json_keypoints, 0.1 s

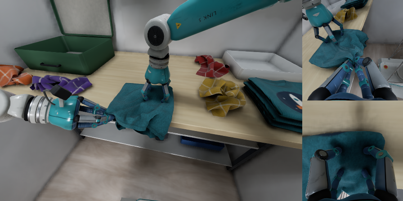R 496 18 826, 10 4 -99, -76 -65 -10, 72, tips 0 -43 123, 42 0 123, 0 43 123, -42 0 123. L 353 148 850, 36 -81 -47, -76 -55 35, 1, tips 0 10 125, 5 0 128, 0 -5 127, -7 0 125. Base. Head 5 42. Camera 159 7 1092, 74 7 -67, 9 -100 0
{"right": {"points": [484.9, 13.5, 945.1, 531.2, 48.0, 830.3, 461.7, -11.5, 821.2], "thumb": [0.0, -42.6, 122.7], "index": [42.1, 0.0, 122.7], "middle": [0.0, 42.8, 123.2], "ring": [-42.3, 0.0, 123.4]}, "left": {"points": [309.9, 244.6, 906.0, 345.1, 142.1, 853.3, 361.3, 153.8, 845.8], "thumb": [0.0, 9.8, 125.1], "index": [5.4, 0.0, 127.5], "middle": [0.0, -4.9, 127.4], "ring": [-7.3, 0.0, 125.4]}, "base": [0.0, 0.0, 0.000], "head": [0.089, 0.732]}

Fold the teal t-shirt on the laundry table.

{"right": {"points": [485.0, 13.4, 944.6, 531.7, 48.3, 829.9, 461.5, -11.9, 820.6], "thumb": [0.0, -42.8, 122.7], "index": [42.4, 0.0, 122.8], "middle": [0.0, 43.0, 122.4], "ring": [-42.7, 0.0, 122.7]}, "left": {"points": [317.6, 242.4, 909.9, 355.4, 141.4, 856.3, 370.9, 152.4, 850.1], "thumb": [0.0, -22.8, 99.3], "index": [-42.7, 0.0, 82.8], "middle": [0.0, 41.8, 83.4], "ring": [32.7, 0.0, 83.9]}, "base": [-0.1, 0.0, 0.000], "head": [0.088, 0.730]}
